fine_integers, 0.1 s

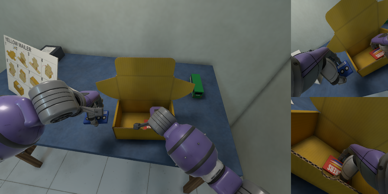R 486 -39 19, 1 -1 -100, 100 -2 1, 57, tips 16 10 125, 21 81 126, 4 83 125, -13 75 120. L 426 169 176, -1 1 -100, -100 -1 1, 44, tips 16 -16 124, 22 -75 126, 4 -75 125, -12 -74 122. Base. Head 0 48. Camera 139 0 590, 67 0 -74, 0 -100 0
48642,-3917,1867,22277,21940,98,5701,1580,1033,12454,2133,8121,12594,384,8345,12503,-1256,7536,11993,42555,16915,17634,-22281,22144,122,4408,1633,-1627,12448,2162,-7541,12571,397,-7528,12486,-1199,-7441,12172,0,0,0,10,8364

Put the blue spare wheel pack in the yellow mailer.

48531,-3991,1531,22378,22009,30,6078,1580,833,12454,2135,8233,12602,385,8573,12505,-1256,7936,12093,42594,16911,17662,-22279,22142,121,2919,1641,-3930,11948,2034,-6201,12330,462,-6909,12318,-1245,-7105,12089,0,15,0,15,8363
